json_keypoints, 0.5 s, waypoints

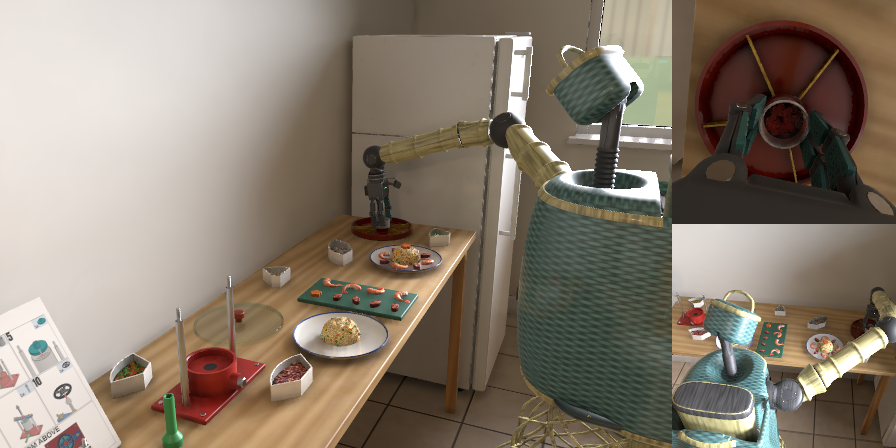R 789 -646 46, -14 0 -99, 0 100 0, 56. Base. Camera 35 1391 717, 40 -87 -30, -91 -42 0
{"arm": {"points": [805.1, -646.5, 164.7, 788.7, -684.1, 45.8, 788.7, -608.6, 45.9]}, "base": [0.0, 0.0, 0.000]}

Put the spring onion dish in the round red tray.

{"arm": {"points": [805.1, -646.4, 171.5, 788.8, -690.8, 52.5, 788.9, -601.1, 52.8]}, "base": [-0.1, 0.0, 0.000]}
